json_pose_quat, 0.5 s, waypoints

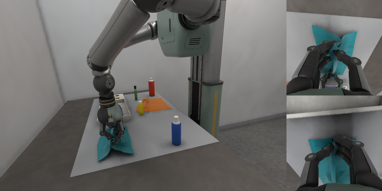R 480 84 19, -6 -1 -100, -100 0 6, 2, tips 0 -8 141, 23 7 144, 0 12 146, -23 8 145. L 485 261 63, -1 0 -100, 100 -1 -1, 0, tips 0 5 143, 23 -2 144, 0 -12 147, -23 -3 144. Base. Camera 458 780 394, -20 -93 -30, -97 23 -8
{"right": {"position": [0.480, 0.084, 0.019], "rotation": [0.025, 0.705, -0.708, -0.021], "gripper": 0.002, "thumb": [0.000, -0.008, 0.141], "index": [0.023, 0.007, 0.144], "middle": [0.000, 0.012, 0.146], "ring": [-0.023, 0.008, 0.145]}, "left": {"position": [0.485, 0.261, 0.063], "rotation": [0.005, -0.711, -0.703, 0.003], "gripper": 0.000, "thumb": [0.000, 0.005, 0.143], "index": [0.023, -0.002, 0.144], "middle": [0.000, -0.012, 0.147], "ring": [-0.023, -0.003, 0.144]}, "base": [0.000, 0.000, 0.000]}

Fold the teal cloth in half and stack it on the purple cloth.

{"right": {"position": [0.481, 0.084, 0.030], "rotation": [0.023, 0.705, -0.708, -0.019], "gripper": 0.000, "thumb": [0.000, -0.002, 0.139], "index": [0.023, 0.005, 0.144], "middle": [0.000, 0.005, 0.144], "ring": [-0.023, 0.006, 0.144]}, "left": {"rotation": [0.004, -0.711, -0.703, 0.004], "thumb": [0.000, -0.003, 0.139], "middle": [0.000, -0.001, 0.143], "ring": [-0.023, -0.002, 0.144]}}
